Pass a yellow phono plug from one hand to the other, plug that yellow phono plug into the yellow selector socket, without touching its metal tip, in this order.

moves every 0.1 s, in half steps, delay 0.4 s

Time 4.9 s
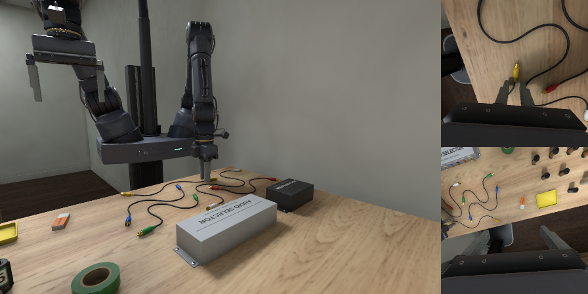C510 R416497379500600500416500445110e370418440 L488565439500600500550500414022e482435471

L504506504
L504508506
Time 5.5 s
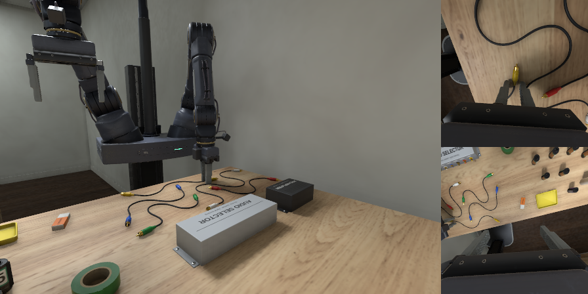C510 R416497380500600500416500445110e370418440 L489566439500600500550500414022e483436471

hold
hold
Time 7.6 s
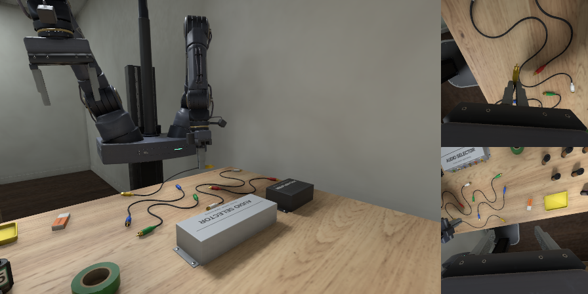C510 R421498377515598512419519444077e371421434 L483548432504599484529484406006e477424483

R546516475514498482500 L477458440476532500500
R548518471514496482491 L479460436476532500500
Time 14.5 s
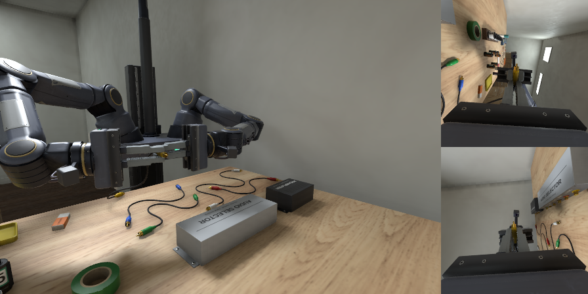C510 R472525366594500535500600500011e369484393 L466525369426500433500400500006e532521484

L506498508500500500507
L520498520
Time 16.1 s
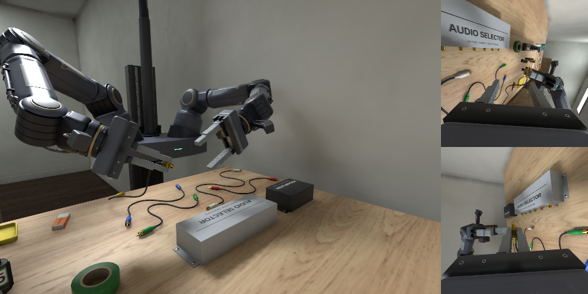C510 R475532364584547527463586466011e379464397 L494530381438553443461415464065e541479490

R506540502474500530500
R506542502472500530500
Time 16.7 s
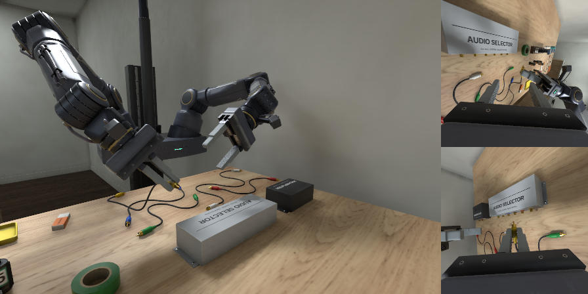C510 R478544364565576510441558444011e393454401 L497530381441559445457419460065e540477489

R498540500474500530500 L498498502
R498538498472500530500
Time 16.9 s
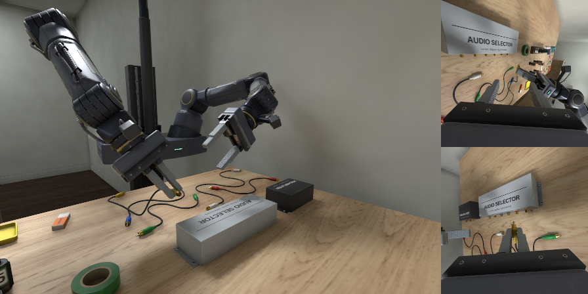C510 R478549364556583502435546439011e400451404 L497530381441559445457419460065e540477489

R496532496476500528500
R494524498480500522500
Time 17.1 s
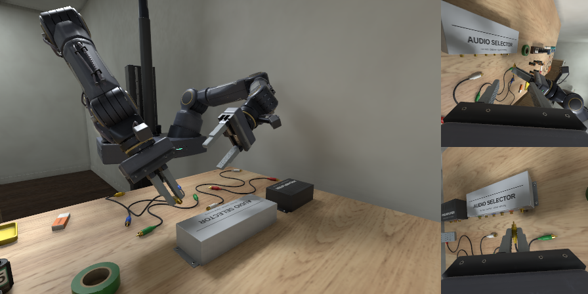C510 R478553364548588493431533436011e408449407 L497530381441559445457419460065e540477489

R494516498486500514500
hold
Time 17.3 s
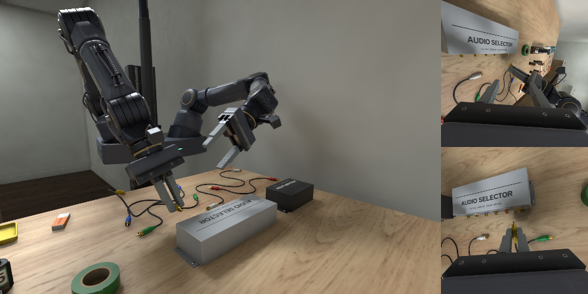C510 R478557363538591485428519433011e417448412 L497530381441559445457419460065e540477489

hold
hold
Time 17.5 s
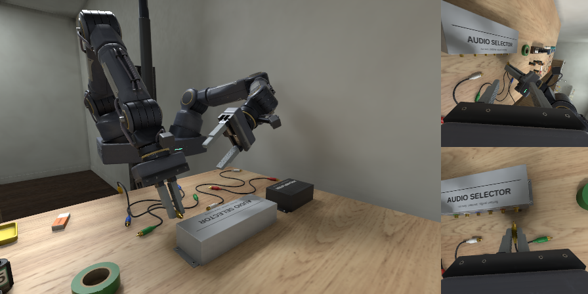C510 R478561363529593477427506432011e425449416 L497530381441559445457419460065e540477489

hold
hold
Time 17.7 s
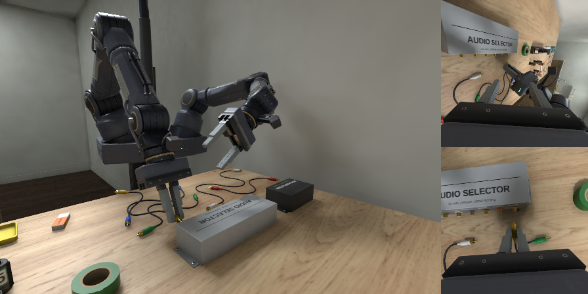C510 R477562362526593473427500432011e428449418 L497530381441559445457419460065e540477489

hold
hold
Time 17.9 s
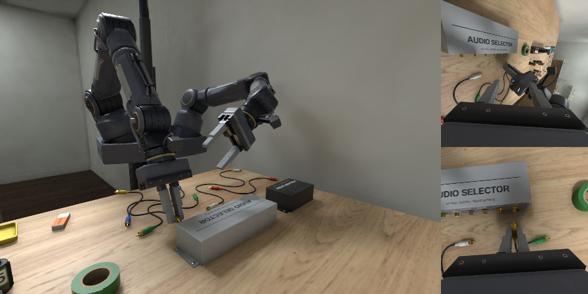C510 R477562363526593473427500432011e428449418 L497530381441559445457419460065e540477489

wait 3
R500498498
R504498494
R506500492
R506500492
R506498492498502500500
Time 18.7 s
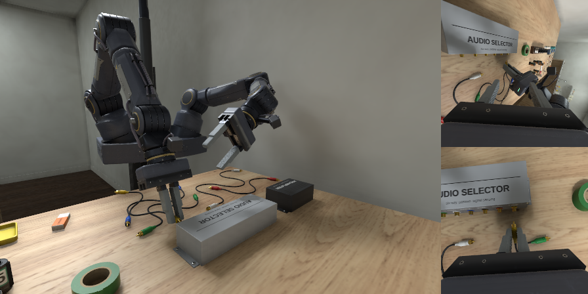C510 R477562362526593473427500432011e427449418 L497530381441559445457419460065e540477489

R506498492
R508498492
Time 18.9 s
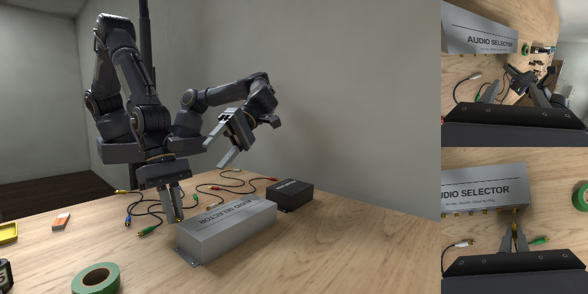C510 R478562362526593473427500432011e428450418 L497530381441559445457419460065e540477489

R506498492
R506498494
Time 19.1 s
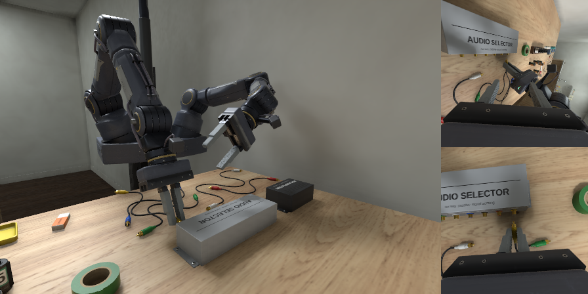C510 R479562361526593473427500432011e428451417 L497530381441559445457419460065e540477489

R504498494
R504498496
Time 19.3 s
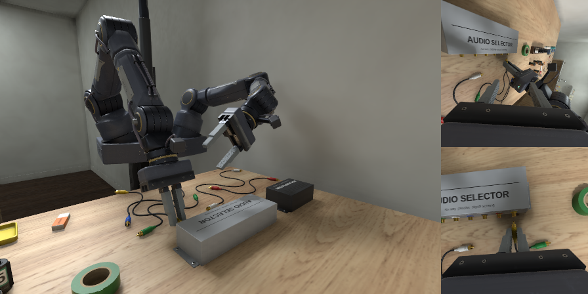C510 R480562360525593472426500432011e429451417 L497530381441559445457419460065e540477489

R504498496
R506496494
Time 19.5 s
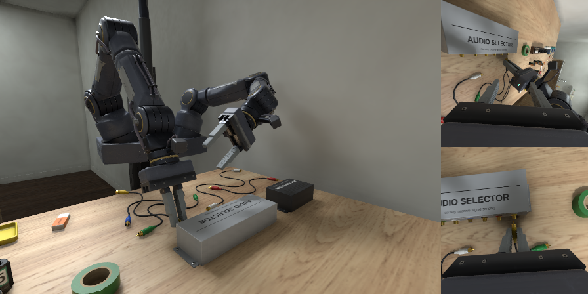C510 R480562359525593472426500432011e429452417 L497530381441559445457419460065e540477489

hold
R500500500500500500500
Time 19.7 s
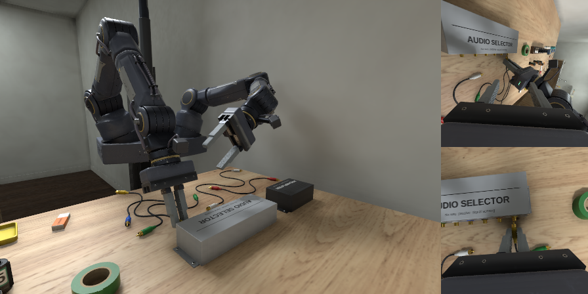C510 R481562358525593472426500432011e430452417 L497530381441559445457419460065e540477489

R500498500498500498500
hold
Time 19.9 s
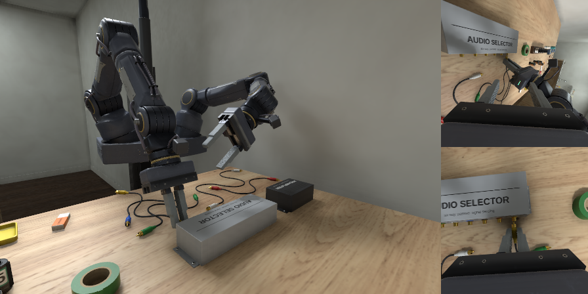C510 R481562358525593473426500432011e430453417 L497530381441559445457419460065e540477489

hold
hold
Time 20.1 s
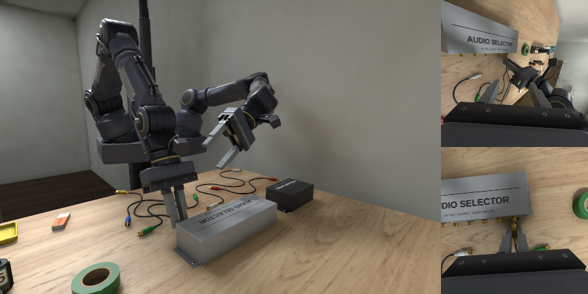C510 R481562358525593473426500432011e430453417 L497530381441559445457419460065e540477489

hold
hold
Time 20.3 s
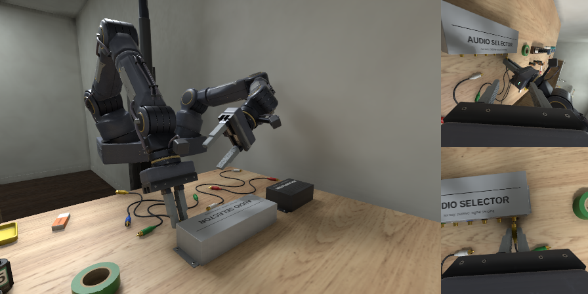C510 R481563358525593473426500432011e430453417 L497531381441559445457419460065e540477489

R498496502
R496494504
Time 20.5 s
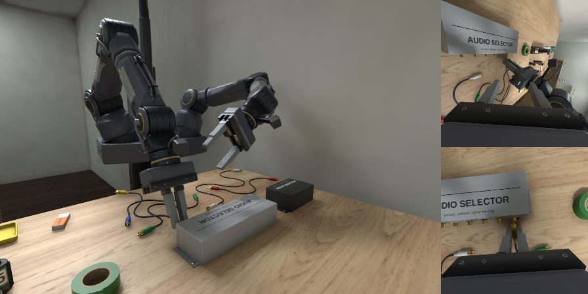C510 R481563358525593473426500432011e430453417 L497530381441559445457419460065e540477489

R494496506
R494498504
R494498502
hold
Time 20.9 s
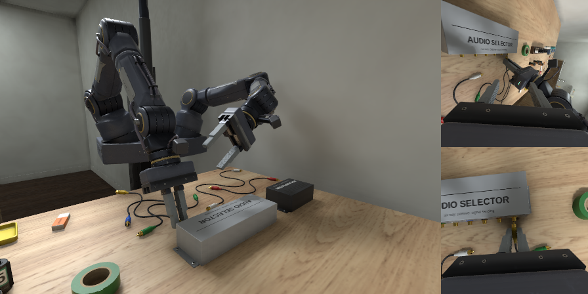C510 R481562358525593472426500432011e429452417 L497530381441559445457419460065e540477489

hold
hold
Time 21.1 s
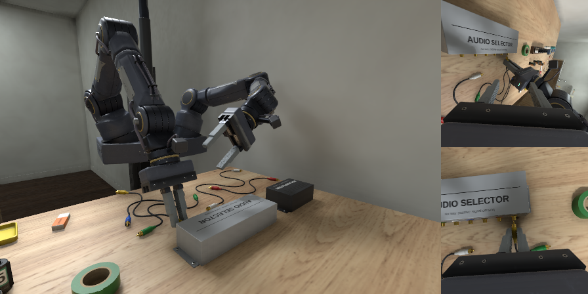C510 R480562359525593472426500432011e429452417 L497530381441559445457419460065e540477489

hold
R500498500
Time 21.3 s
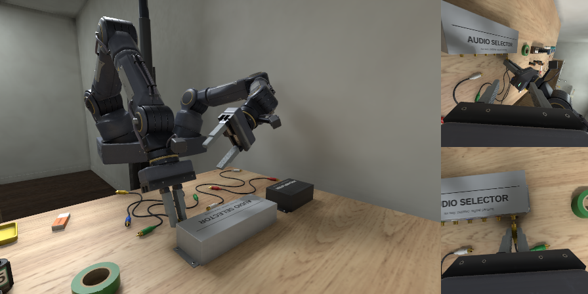C510 R480562359525593472426500432011e429451417 L497530381441559445457419460065e540477489

R502498498
R504500498
R504500498
R502498496
R502496496
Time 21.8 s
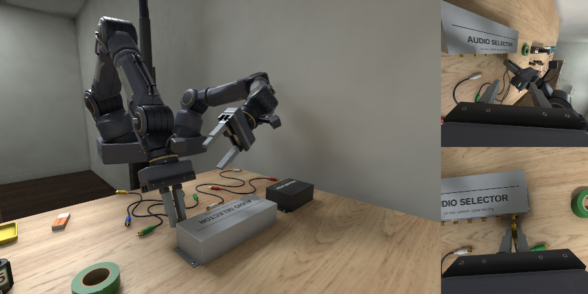C510 R480562359525593472426500432011e429452417 L497530381441559445457419460065e540477489

R502498496
R502498498
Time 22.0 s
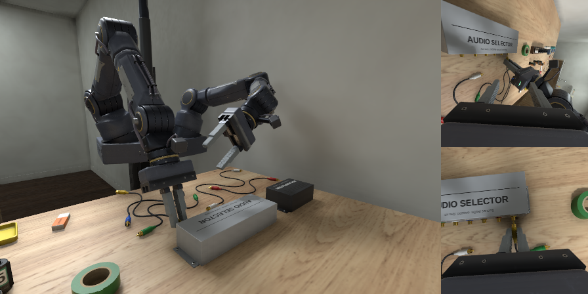C510 R481562358525593472426500432011e429452417 L497530381441559445457419460065e540477489

hold
hold
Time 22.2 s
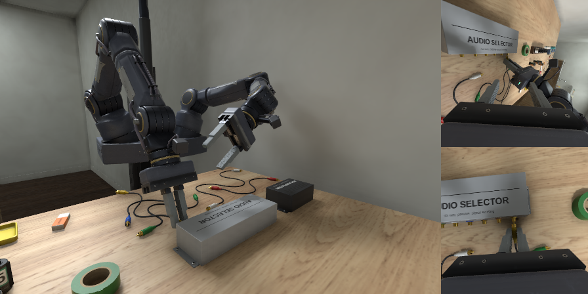C510 R481562358525593472426500432011e429453417 L497530381441559445457419460065e540477489

hold
R502498498
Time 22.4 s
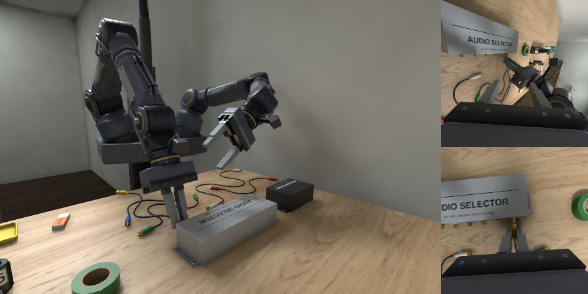C510 R481562357525593472426500432011e429453417 L497530381441559445457419460065e540477489

R504498496
R506498494498500498500
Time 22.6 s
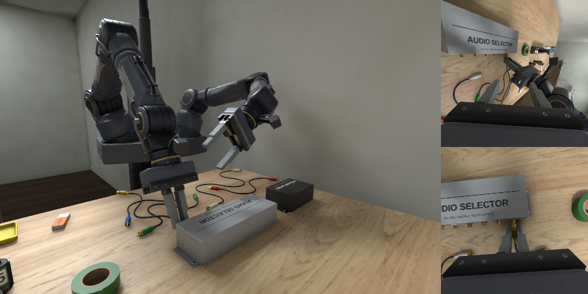C510 R481562357525593472426500432011e430453417 L497530381441559445457419460065e540477489

R508498492
R510496490
R512496486
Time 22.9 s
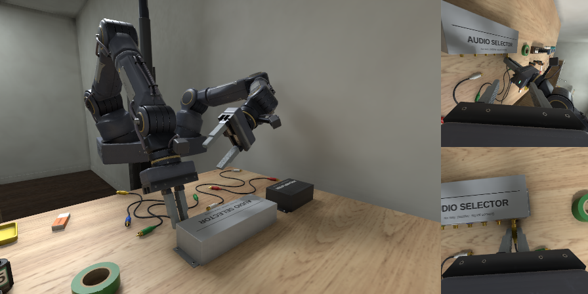C510 R482562357525593472426500432011e430453416 L497530381441559445457419460065e540477489

R512496486496500496500
R512494486
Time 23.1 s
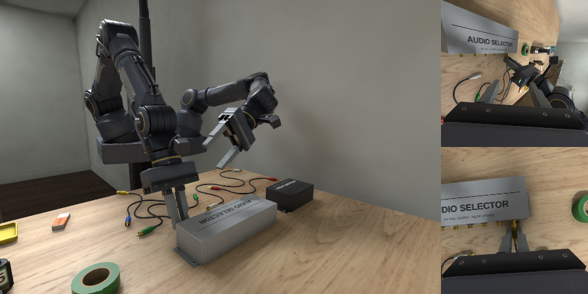C510 R482562357525593472426500432011e430454416 L497530381441559445457419460065e540477489

R510494488
R510494488496500496500
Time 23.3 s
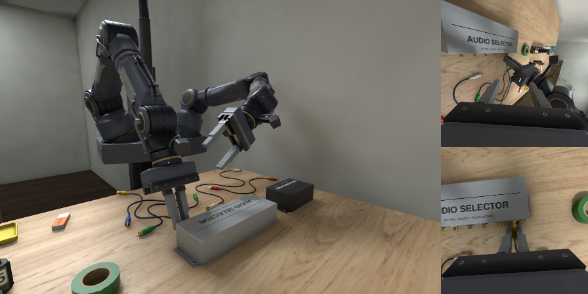C510 R482562356525593473426500432011e430455416 L497530381441559445457419460065e540477489

R508496492
R504496496
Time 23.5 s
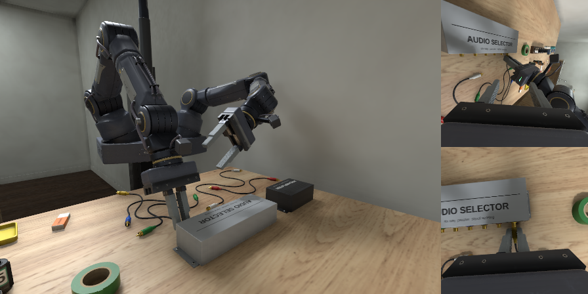C510 R483562356525593472426500432011e430455416 L497530381441559445457419460065e540477489

R500496500498500498500
R496498504
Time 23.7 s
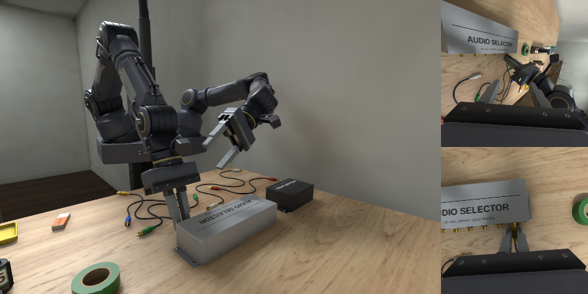C510 R483562356525593473427500432011e430455416 L497530381441559445457419460065e540477489

R494498506
R496498506500500500500
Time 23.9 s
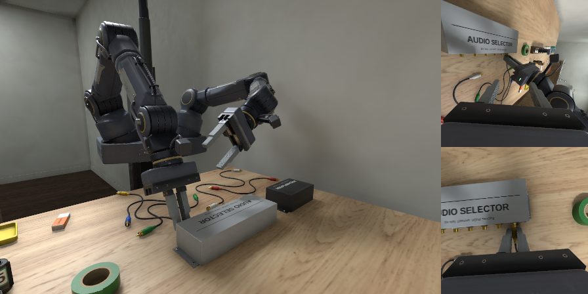C510 R483562356526593472427500432011e430455416 L497530381441559445457419460065e540477489

hold
hold
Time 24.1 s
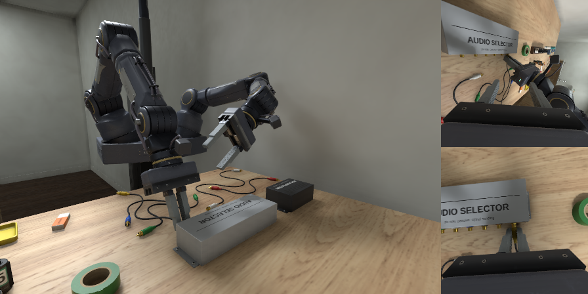C510 R483562356526592472427500432011e430454416 L497531381441559445457419460065e540477489

R498498502500500500500 L500498502
hold
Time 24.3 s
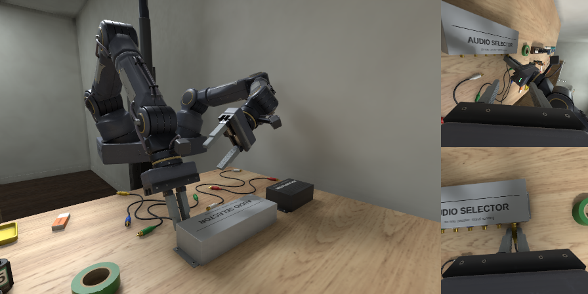C510 R483562356526592472427500432011e430454416 L497531381441559445457419460065e540477489

hold
L498498502
hold
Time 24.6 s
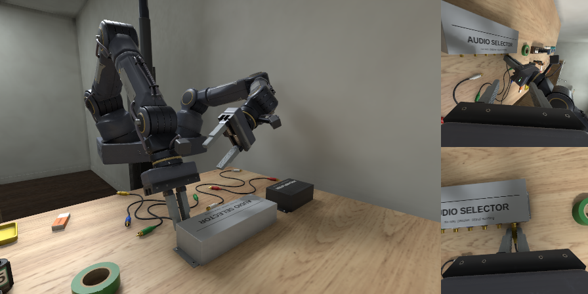C510 R483562356526592472426500432011e430454416 L497530381441559445457419460065e540477489

hold
hold
hold
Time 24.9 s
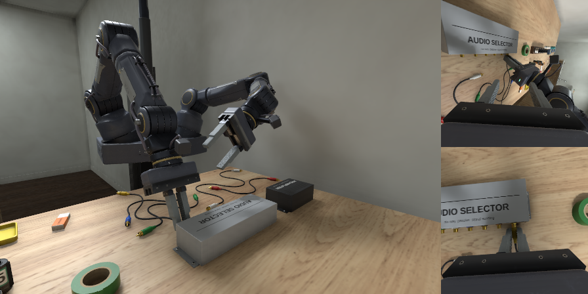C510 R483562356526592472426500432011e430454416 L497530381441559445457419460065e540477489

hold
R498498502500500500510
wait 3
R496490504
R490470512
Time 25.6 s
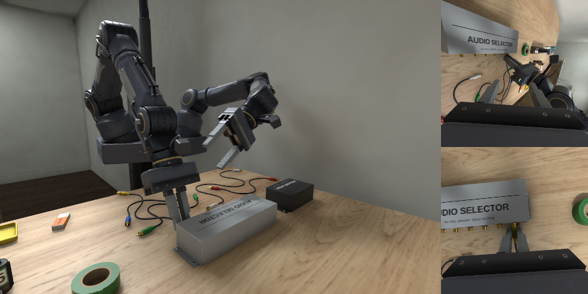C510 R483562356526592472426500432016e430454416 L497530381441559445457419460065e540477489

R484446518500500500513
R484424518
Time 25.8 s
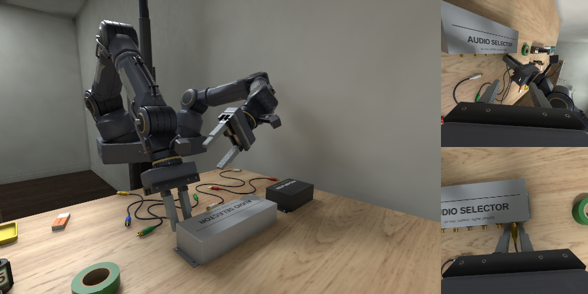C510 R483562356526592472426500432021e430454416 L497530381441559445457419460065e540477489

R484412516500500500534
R488408514
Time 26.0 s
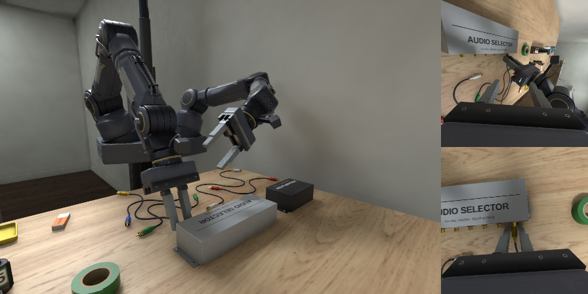C510 R482560357526592472426500432021e429452417 L497530381441559445457419460065e540477489

R490412510500500500533
R494432506
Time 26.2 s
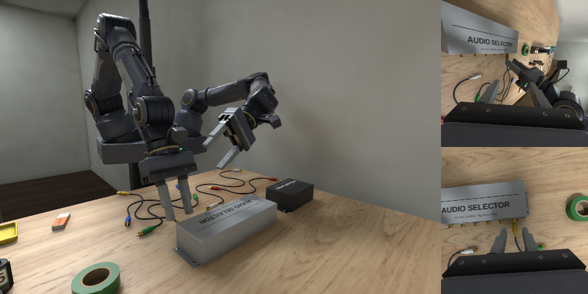C510 R480553358526592472426500432034e426446420 L497530381441559445457419460065e540477489

R496456504
R498476502
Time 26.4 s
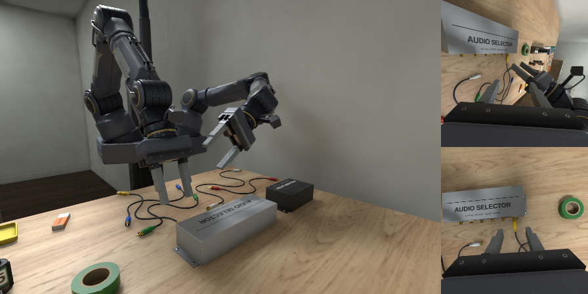C510 R479543360526592472426500432062e423440423 L497530381440559445457419460065e540477489

hold
hold
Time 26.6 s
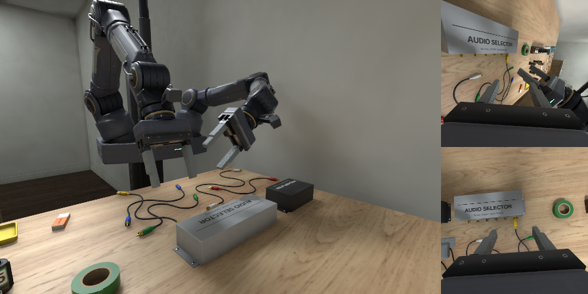C510 R478536360526592472427500432081e421436425 L497530381441559445457419460065e540477489

hold
hold
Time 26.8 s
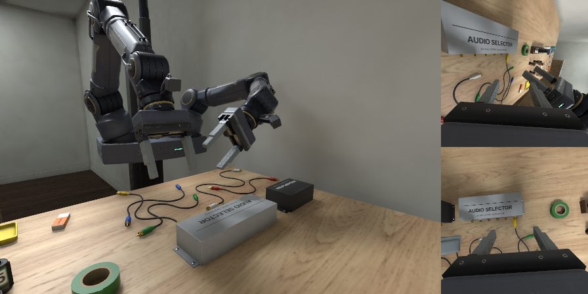C510 R478533361526592472427500432081e420435426 L497530381441559445457419460065e540477489

hold
hold
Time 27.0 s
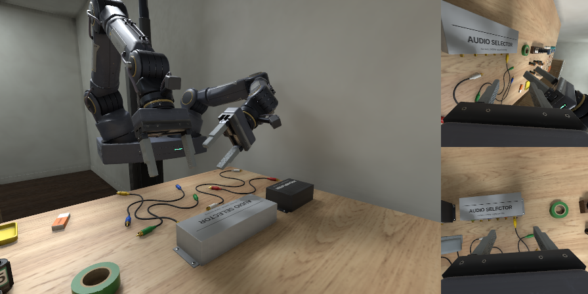C510 R478533360526592472427500432081e420435426 L497530381441559445457419460065e540477489

hold
hold
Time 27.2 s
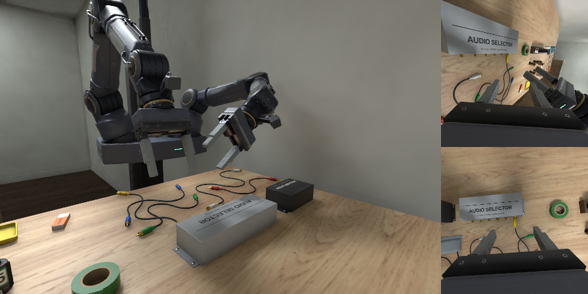C510 R478533360526592472427500432081e420435426 L497530381441559445457419460065e540477489

hold
hold
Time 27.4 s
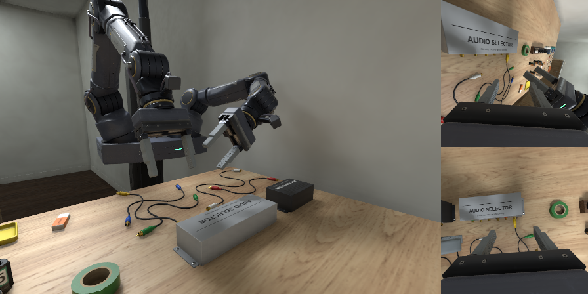C510 R478533360526592472427500432081e420435426 L497530381441559445457419460065e540477489

hold
hold
